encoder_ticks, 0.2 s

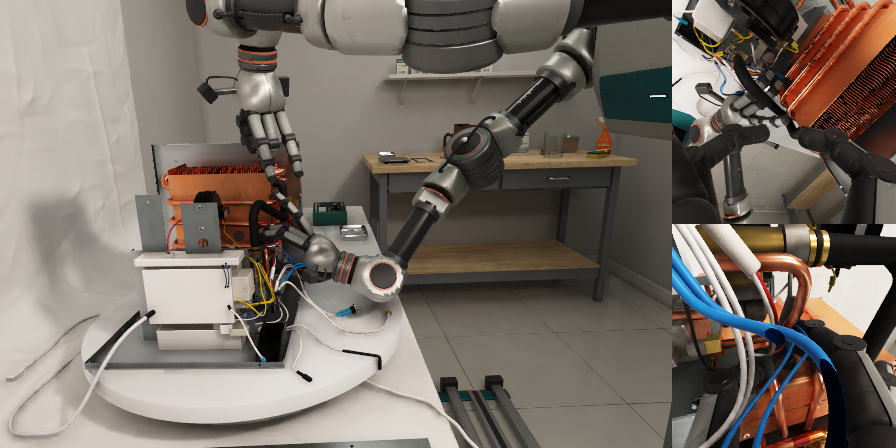R joints 51 -10 -123 26 -40 -74 144, 746 26 228, 96 -2 27, -27 6 96, 4, tips 0 -8 144, 23 9 148, 0 14 149, -23 92 137. L joints 82 13 -67 48 -102 85 -15, 733 60 394, 16 -25 -95, 66 -70 29, 23, tips 0 21 129, 23 -103 129, 0 -20 131, -23 -102 129. Torso joints 842. Base. Camera 475 794 475, 16 -95 -26, -99 -16 -3
2633,1936,652,2340,1594,1209,3686,4,0,-8,144,23,9,148,0,14,149,-23,92,137,2982,2199,1283,2595,885,3010,1873,23,0,21,129,23,-103,129,0,-20,131,-23,-102,129,842,0,0,2048

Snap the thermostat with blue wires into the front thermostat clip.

2621,1918,655,2305,1603,1211,3690,0,0,-6,143,23,3,145,0,7,146,-23,92,137,2983,2198,1283,2591,885,3010,1870,24,0,21,129,23,-103,129,0,-19,131,-23,-103,129,841,0,0,2048
